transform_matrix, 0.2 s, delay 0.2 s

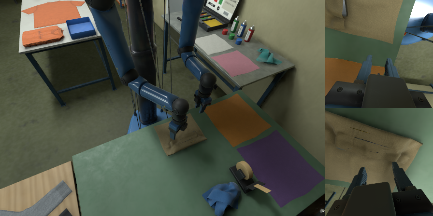R 446 -31 213, -1 1 -100, 45 -89 -1, 63. L 363 166 225, 0 0 -100, -100 -1 0, 34. Base. Camera 834 -309 1007, -56 27 -78, 42 91 2
right matrix: 0.892 0.452 -0.006 0.446 0.452 -0.892 0.011 -0.031 -0.001 -0.013 -1.000 0.213; gripper: 0.063
left matrix: 0.009 -1.000 0.000 0.363 -1.000 -0.009 -0.002 0.166 0.002 0.000 -1.000 0.225; gripper: 0.034
base: 0.000 0.000 0.000

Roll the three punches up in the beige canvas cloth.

right matrix: 0.755 0.656 -0.009 0.424 0.656 -0.755 0.010 -0.051 0.000 -0.013 -1.000 0.215; gripper: 0.057
left matrix: 0.010 -1.000 0.001 0.361 -1.000 -0.010 -0.002 0.160 0.002 -0.001 -1.000 0.224
